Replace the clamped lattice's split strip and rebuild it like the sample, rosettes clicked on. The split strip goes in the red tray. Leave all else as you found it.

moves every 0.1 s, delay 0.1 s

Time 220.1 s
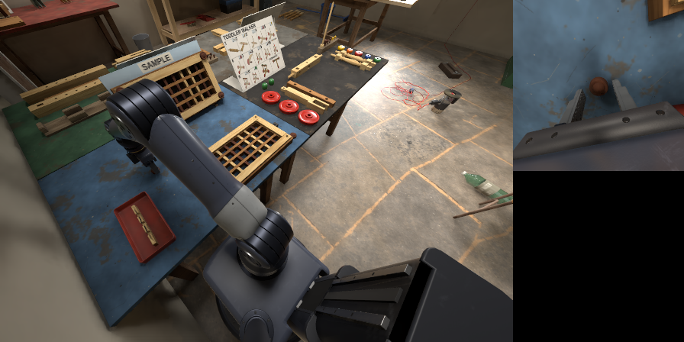C556 R391665364499600500573501432050e449559322 E454556

R501506499
hold
hold
hold
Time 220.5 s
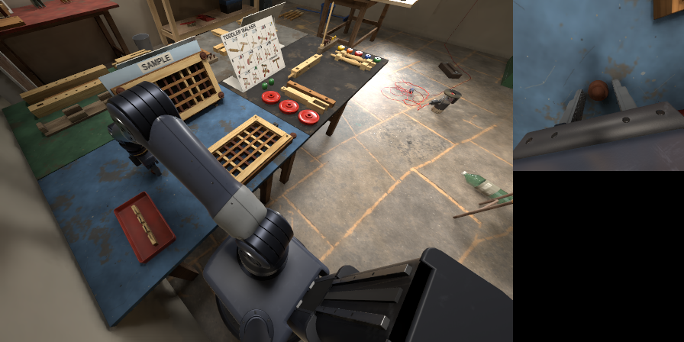C556 R391667364499600500573501432050e448560323 E454556

R501499500500500500470
hold
hold
hold
hold
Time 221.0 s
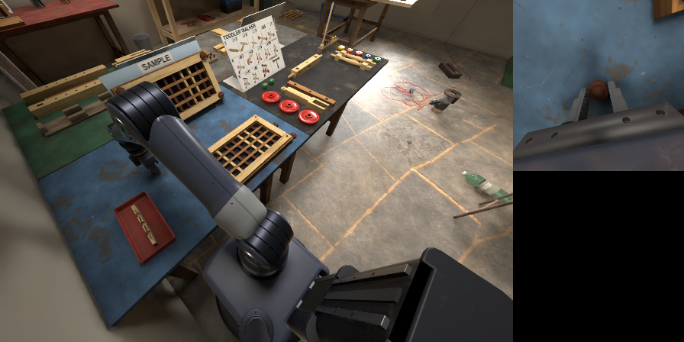C556 R391667364499600500573500432033e448560323 E454556

hold
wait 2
R501486500
R503473501
R509462505
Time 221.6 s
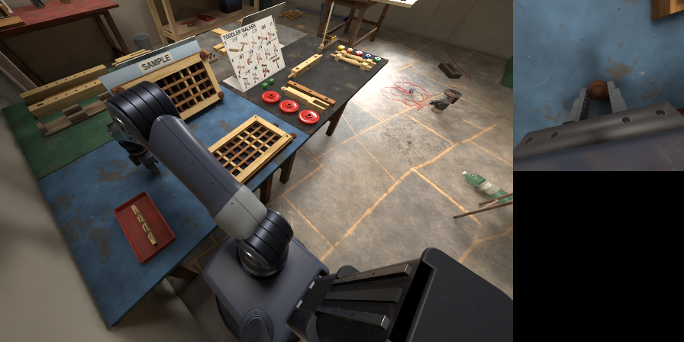C556 R391665364499600500573500432033e448559323 E454556

R517459511
R528466519
R538478525
R543489529
